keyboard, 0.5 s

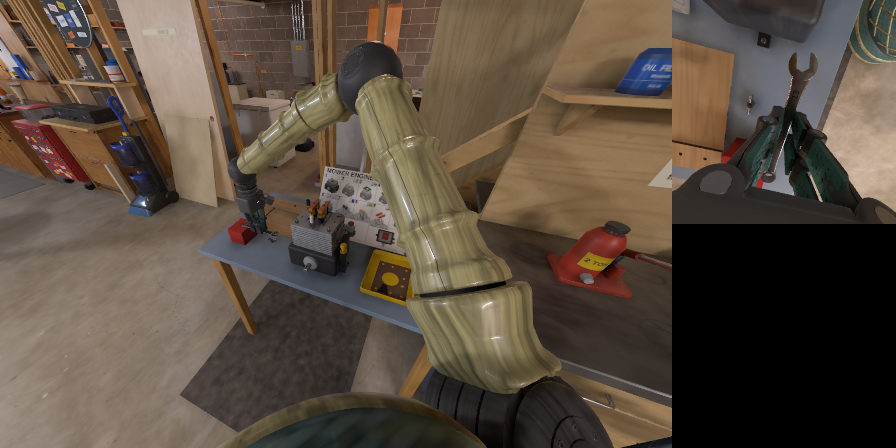R -297 536 670, 1 100 0, -42 1 -91, 13. Base. Head -32 38. Camera 682, 0 62 79, 100 0 0

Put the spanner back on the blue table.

> a12 f79 s3 q3 x13
